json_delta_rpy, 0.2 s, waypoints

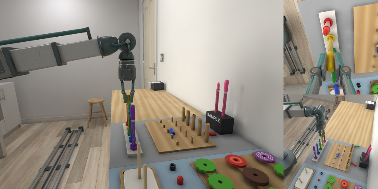R 742 56 975, 0 0 -100, 100 -9 0, 14. Base. Camera 701 -599 1141, 14 96 -22, 99 -15 -2

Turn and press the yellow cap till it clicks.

{"arm": {"position": {"x": -0.1, "y": -0.1, "z": 4.5}, "rotation": {"roll": 0.0, "pitch": 0.0, "yaw": 0.3}, "grip": 0.00}}
